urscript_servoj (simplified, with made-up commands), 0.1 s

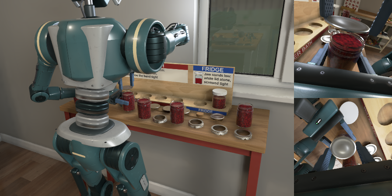R joints 91 -1 -101 94 -89 79 -156, 354 91 142, -2 0 -100, 94 -34 -2, 64. L joints 0 40 -30 102 118 -52 86, 347 74 62, 11 -98 -17, -99 -11 -1, 67. Torso joints 471. Base. Camera -656 -590 531, 82 45 -36, 47 -88 -5
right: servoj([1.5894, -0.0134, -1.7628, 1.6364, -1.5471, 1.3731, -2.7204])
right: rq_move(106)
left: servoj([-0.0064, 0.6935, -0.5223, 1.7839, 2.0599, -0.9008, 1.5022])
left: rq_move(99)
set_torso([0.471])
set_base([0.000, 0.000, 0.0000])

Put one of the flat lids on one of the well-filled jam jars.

right: servoj([1.5805, -0.0318, -1.7710, 1.6197, -1.5580, 1.3662, -2.7287])
right: rq_move(112)
left: servoj([-0.0078, 0.6942, -0.5209, 1.7855, 2.0621, -0.9012, 1.5012])
left: rq_move(122)
